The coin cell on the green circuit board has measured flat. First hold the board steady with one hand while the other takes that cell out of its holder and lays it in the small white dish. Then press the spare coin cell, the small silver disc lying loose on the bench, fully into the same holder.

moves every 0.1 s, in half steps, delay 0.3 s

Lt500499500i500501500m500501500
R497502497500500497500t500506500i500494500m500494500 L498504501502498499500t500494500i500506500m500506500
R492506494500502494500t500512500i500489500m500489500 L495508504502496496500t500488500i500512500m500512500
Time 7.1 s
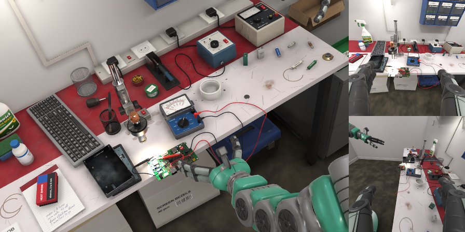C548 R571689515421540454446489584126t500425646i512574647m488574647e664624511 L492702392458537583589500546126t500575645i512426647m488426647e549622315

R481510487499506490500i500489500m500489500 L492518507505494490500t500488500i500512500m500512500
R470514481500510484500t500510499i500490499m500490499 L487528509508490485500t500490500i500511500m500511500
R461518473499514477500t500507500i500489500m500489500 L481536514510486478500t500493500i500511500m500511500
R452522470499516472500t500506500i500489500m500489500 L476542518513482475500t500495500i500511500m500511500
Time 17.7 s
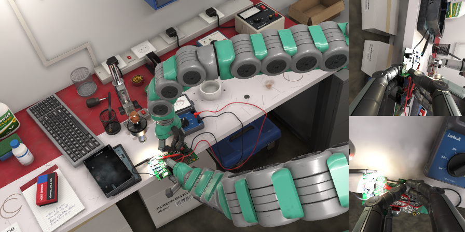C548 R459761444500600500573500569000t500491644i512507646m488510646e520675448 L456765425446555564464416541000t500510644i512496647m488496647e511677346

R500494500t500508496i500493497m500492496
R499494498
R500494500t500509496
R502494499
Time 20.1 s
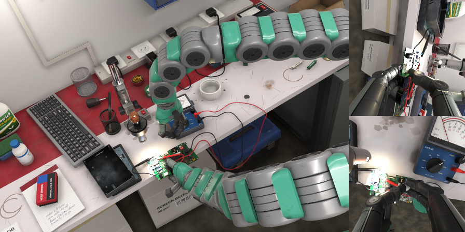C548 R462747449497600501572502569000t500490645i512506645m488509646e525662450 L456765425446554564464416541000t500510644i512496647m488496647e511677346

R532492552506500522500
R536494562506502522500e551462485
R539494572505500517500t500503499m500497499
R543496582504500510500t500502499m500498499
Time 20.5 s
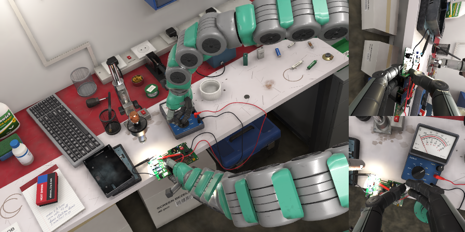C548 R467743458485599503572509569000t500490645i512506645m488509646e536649449 L456765425446554564464416541000t500510644i512496647m488496647e511677346

R544502581500500500500m500497499
R542504581498500489500t500503499
R542506581495500476500t500502499m500498499
R539508580495500470500
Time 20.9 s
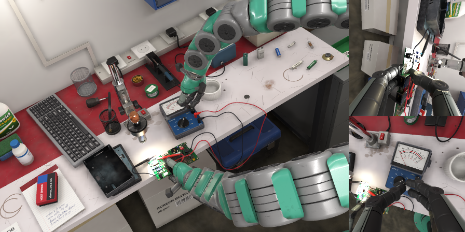C548 R476742475472596506570516569000t500490645i512506646m488509646e545642450 L456765425446554564465416541000t500510644i512496647m488496647e511677346

R536512577493500471500
R534514569495500476500
R526514557495500483500
R517512541496500490500
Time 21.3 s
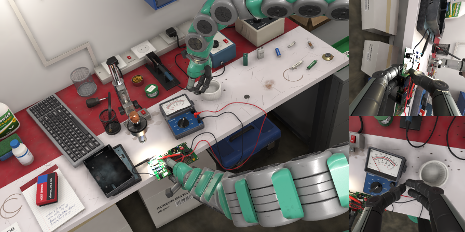C548 R485744492489599503572506569000t500490644i512506646m488509646e545643466 L456765425445554564464416541000t500510644i512496647m488496647e511677346

R514510525
R508508512500500497500 L498502501
R503504503502500499500
hold
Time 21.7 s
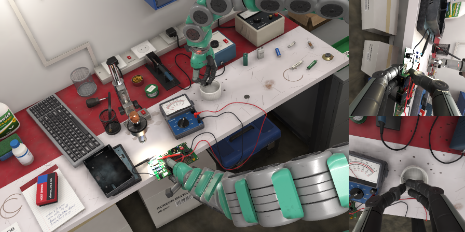C548 R491746503500600499573501569000t500490644i512506646m488509646e544649481 L456765425445554564464416541000t500510644i512496647m488496647e511677346

hold
hold
R501508502
R503516503
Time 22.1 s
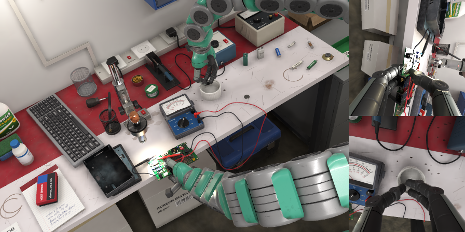C548 R492747504500600500573500569000t500490644i512506646m488509646e544650482 L456765425446554564465416541000t500510644i512496647m488496647e511677346

R504524505
R507532505
R505534503
R503530500
R500522500
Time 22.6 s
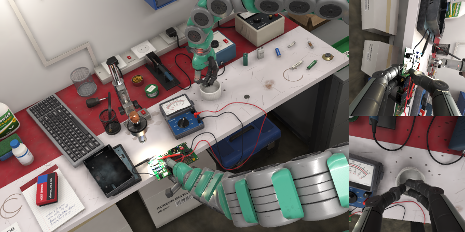C548 R492749504500600500573500569000t500490644i512506646m488509646e544651482 L456765425446554564465416541000t500510644i512496647m488496647e511677346

R498514501
Rt500501500i500501500m500499500
Rt500499500i500504500m500501500
Rt500497501i500506501m500503501
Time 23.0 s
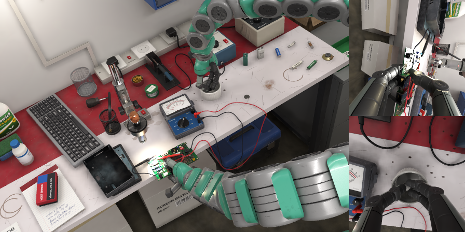C548 R493755505501600499573500569000t500490644i512506646m488509646e543655483 L456765425446554564465416541000t500510644i512496647m488496647e511677346

hold
R500500500
hold
Rm500501500
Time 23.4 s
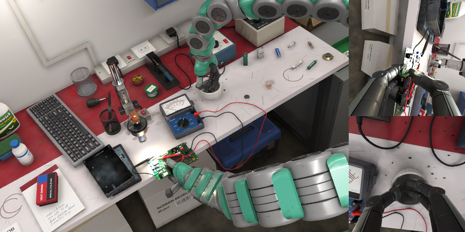C548 R493757505500600500573500569003t500489645i512509646m488509646e543655483 L456765425446554564465416541000t500510644i512496647m488496647e511677346

R500494500
R502488499
R506478498
R514470495t500497500i500503500m500502500
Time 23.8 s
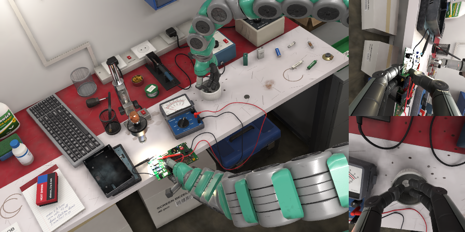C548 R493757505500600500573500569007t500487645i512512647m488512647e543655483 L456765425446554564465416541000t500510644i512496647m488496647e511677346

R529462493500500503500
R545460490501500504500m500502500
R563466484503500503500
R575476479501500502500
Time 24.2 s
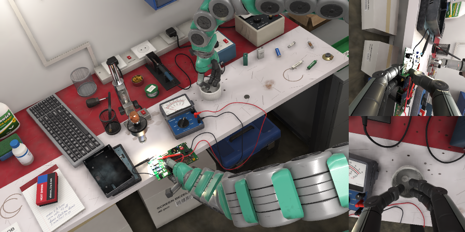C548 R495751504500600500573500569010t500486645i512513647m488513647e544651481 L456765425446554564465416541000t500510644i512496647m488496647e511677346

R579492478
R578510480
R569526482499500496500
R556534485498500494500
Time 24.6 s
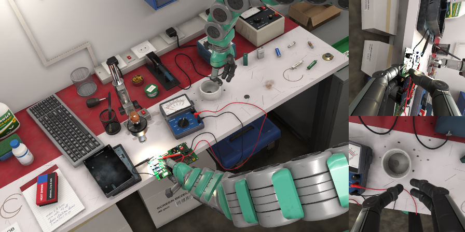C548 R509745501497600501573502569013t500484645i512514647m488514647e552639472 L456765425446554564465416541000t500510644i512496647m488496647e511677346

R538536488
R526534493499500496500
R513526497
R507518499
